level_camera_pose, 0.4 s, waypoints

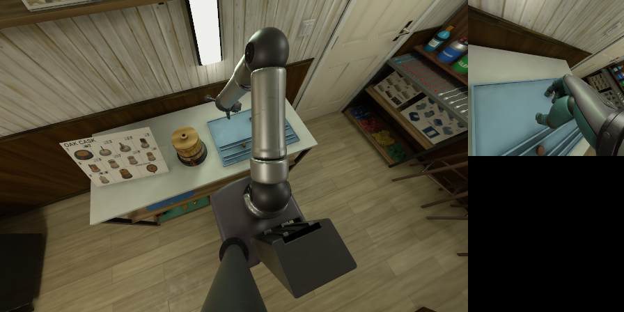R -16 728 627, 0 100 1, 37 -1 93, 27, tips 15 17 125, 15 76 126, 6 43 74, -10 40 66, -22 39 60. Base. Camera 919, 0 90 43, 100 0 0
R496682407500600501537499593027t500500500i500500500m500500500r500500500l500500500 B500500500

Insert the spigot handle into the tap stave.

R519691422500600500580500560028r500499499
